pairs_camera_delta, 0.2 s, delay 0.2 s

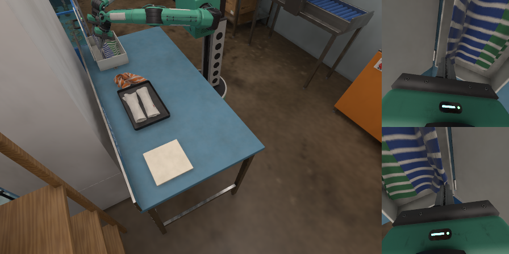R -748 -725 1580, -43 71 56, -77 5 -64, 2. L -642 -575 1465, -43 71 56, 77 -5 64, 3. Base. Camera 967, -1 -60 -80

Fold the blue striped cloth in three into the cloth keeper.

R: position x=-22 y=+27 z=+17 rotation rx=-1.6 ry=-2.2 rz=+1.7 grip=-2 | L: position x=-23 y=+28 z=+16 rotation rx=-1.3 ry=-2.0 rz=+1.6 grip=+3 | base forward=+0 left=+0 turn_left=+0.0
